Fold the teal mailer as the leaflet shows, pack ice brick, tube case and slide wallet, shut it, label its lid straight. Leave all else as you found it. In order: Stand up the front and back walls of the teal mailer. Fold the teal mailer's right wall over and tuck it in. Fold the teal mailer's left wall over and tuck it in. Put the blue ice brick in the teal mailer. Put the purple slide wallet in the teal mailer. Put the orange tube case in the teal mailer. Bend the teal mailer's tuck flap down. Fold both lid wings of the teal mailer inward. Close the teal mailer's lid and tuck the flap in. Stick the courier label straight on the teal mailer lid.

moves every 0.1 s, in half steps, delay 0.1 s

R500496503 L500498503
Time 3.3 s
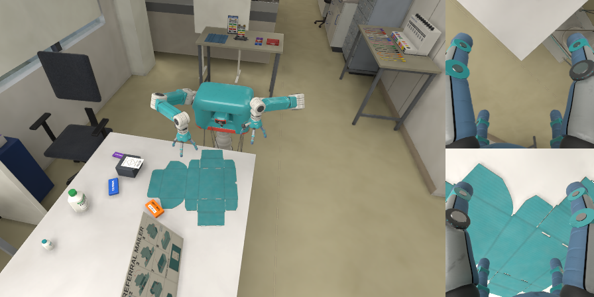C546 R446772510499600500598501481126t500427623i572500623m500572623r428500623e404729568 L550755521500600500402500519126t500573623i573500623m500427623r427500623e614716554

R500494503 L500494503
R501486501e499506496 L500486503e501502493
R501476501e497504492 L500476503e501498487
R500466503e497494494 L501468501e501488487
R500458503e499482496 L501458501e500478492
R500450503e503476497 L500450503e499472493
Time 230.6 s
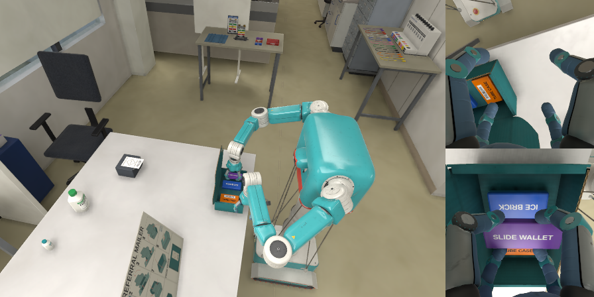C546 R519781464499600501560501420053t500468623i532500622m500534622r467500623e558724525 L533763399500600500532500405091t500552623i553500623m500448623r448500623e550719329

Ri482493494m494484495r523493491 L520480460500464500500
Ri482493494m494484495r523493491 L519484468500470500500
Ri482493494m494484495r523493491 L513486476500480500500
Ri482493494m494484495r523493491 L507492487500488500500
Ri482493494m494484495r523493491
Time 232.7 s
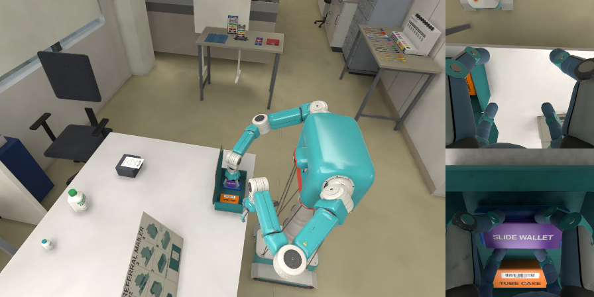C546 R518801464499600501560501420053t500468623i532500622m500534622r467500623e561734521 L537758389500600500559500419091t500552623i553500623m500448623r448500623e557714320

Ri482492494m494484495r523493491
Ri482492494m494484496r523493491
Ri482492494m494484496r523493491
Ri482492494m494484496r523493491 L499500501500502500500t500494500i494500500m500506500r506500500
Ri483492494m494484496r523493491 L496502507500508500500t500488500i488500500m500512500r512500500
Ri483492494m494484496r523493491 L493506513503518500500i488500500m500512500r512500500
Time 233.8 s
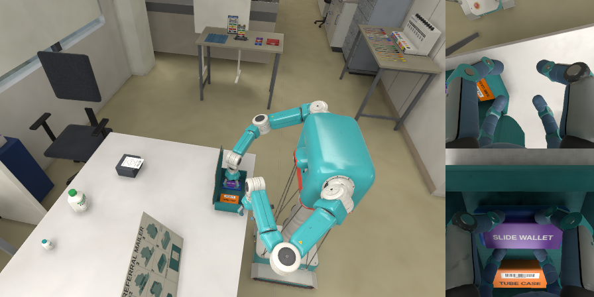C546 R518801464499600501560501420053t500468623i532500622m500534622r467500622e561734521 L533763395498600504533504406052t500533623i532500623m500468623r468500623e555718323

R501462501i483492495m494484496r523493492 L484518527504540504500t500496500i496500500m500504500r504500500
R503438500i483492494m494484495r523493491e489466511 L486516528504538504500i495500499m500505499r506500499
R504424499501502499500i483492494m494484495r523493491 L486516528504538504500t500500501i499500500m500501500r501500500
R504422501501506496500i483492494m494484495r523493491 L484518527504538504500t500497499i495500498m500505498r506500498
R508432503499512490500i483492495m494484496r523493492 L486518525506538503500t500498500i501500500m500499500r499500500
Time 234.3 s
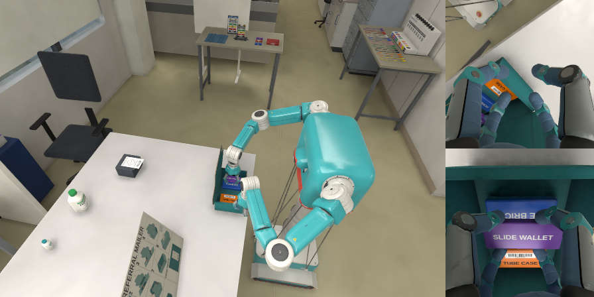C546 R518788464500600501559501419053t500468623i532500622m500534622r467500622e559728523 L529768403498600509497509400040t500528623i526500623m500475623r474500623e552722328

R513450504496520484500i483492495m494484496r523493492 L484516527506538503500
R517466506496526482500i483492494m494484495r523493491 L486516528504538504500i502500501
R518476507496528479500i483492494m494484495r523493491 L484516527504538504500
R518478507496530476500i483492494m494484495r523493491 L484516527504540504500
R518480507496530476500i483492494m494484495r523493491 L484518527504540504500
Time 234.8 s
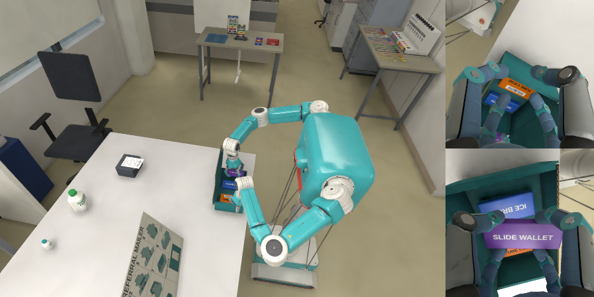C546 R522778466515599496539490409053t500468623i532500622m500534622r467500622e558724525 L524773410499599514462513408039t500526623i527500623m500474623r474500623e549725333

R520480509497530477500i483492494m494484495r523493491 L486516528506538503500
R520478509497530477500i483492495m494484496r523493492 L487516527506538503500
R518478507496530476500i483492495m494484496r523493492 L486516525504538504500
R520480509494530477500i483492494m494484495r523493491 L486516525504538504500
R520480509494532477500i483492494m494484495r523493491 L486516525504534504500
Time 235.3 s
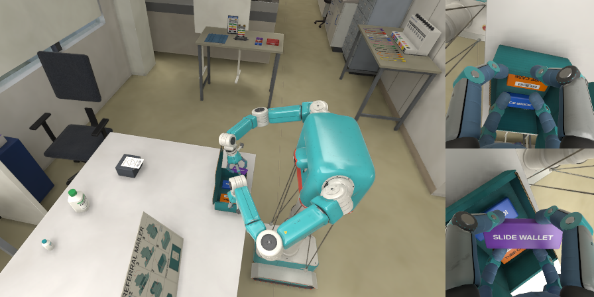C546 R527772468534593486509482402053t500468623i532500622m500534623r467500622e559725527 L520779417502598518432515429039t500526623i527500623m500474623r473500623e546728339

R518478507496530476500i483492494m494484495r523493491 L490512521504526504500
R516478507497530477500i483492494m494484495r523493491 L494506511503518503500
R510480510497530477500i483492494m494484495r523493491 L499500504
R506480511494530477500i483492495m494484496r523493492 L501498501500502500500
R500480511494530477500i483492495m494484496r523493492e506502517
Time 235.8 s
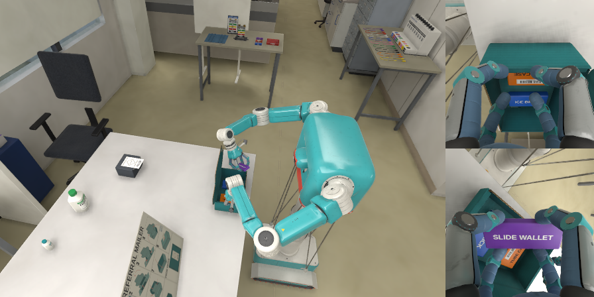C546 R531767470546584471476480405053t500468623i532500622m500534622r467500622e560728532 L518781421504598520420515442039t500526623i527500623m500474623r473500623e545730344

R497480511497530477500i483492494m494484495r523493491
R494478511497530477500i483492494m494484495r523493491
R497478511494530477500i483492494m494484495r523493491
R496480513494530477500i483492494m494484495r523493491
R496480513497530477500i483492495m494484496r523493492
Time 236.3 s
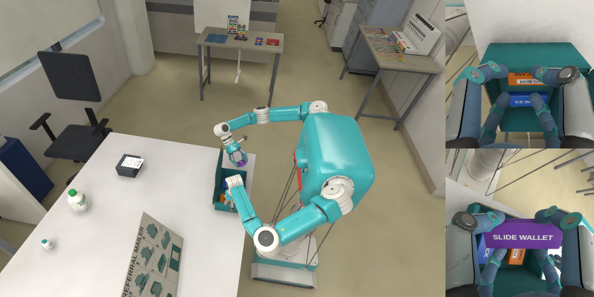C546 R529762472552571453447484417053t500468623i532500622m500534622r467500622e562729536 L518782421504598520420515442039t500526623i527500623m500474623r473500623e545730344

R497480511497530477500i483492495m494484496r523493492
R497480511494530477500i483492494m494484495r523493491
R497480511494530477500i483492494m494484495r523493491
R497478511496530479500i483492494m494484495r523493491
R497480511497532477500i483492495m494484496r523493492
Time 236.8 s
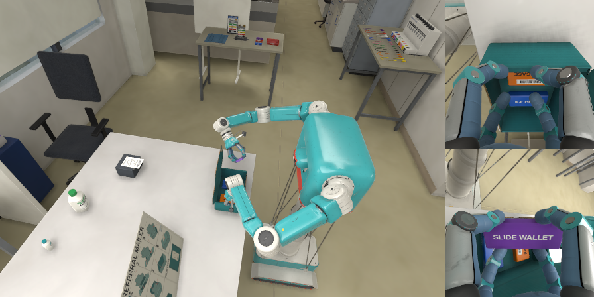C546 R528757475550558436423495436053t500468623i532500622m500534622r467500622e565732541 L518782421504598520420515442039t500526623i527500623m500474623r473500623e545730344

R497480511496532476500i483492495m494484496r523493492
R497480511494530477500i483492494m494484495r523493491
R496478513494530477500i483492494m494484495r523493491
R494478511496530476500i483492494m494484495r523493491
R490478513497530477500i483492495m494484496r523493492e517502528
